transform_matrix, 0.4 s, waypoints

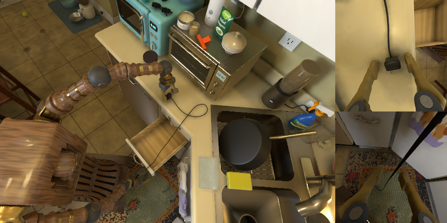R 457 44 412, 62 39 -68, 53 -85 0, 40. L 569 447 933, 16 -13 -98, -62 -78 1, 64. Camera 553 -80 1803, 2 44 -90, 100 7 5
right matrix: 0.578 0.526 0.624 0.457 0.357 -0.851 0.386 0.044 0.733 -0.001 -0.680 0.412; gripper: 0.040
left matrix: 0.768 -0.621 0.157 0.569 -0.607 -0.784 -0.131 0.447 0.204 0.006 -0.979 0.933; gripper: 0.064

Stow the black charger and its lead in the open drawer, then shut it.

right matrix: 0.579 0.526 0.624 0.457 0.357 -0.851 0.385 0.044 0.733 0.000 -0.680 0.412; gripper: 0.000
left matrix: 0.768 -0.621 0.157 0.570 -0.607 -0.784 -0.131 0.447 0.204 0.006 -0.979 0.933; gripper: 0.024
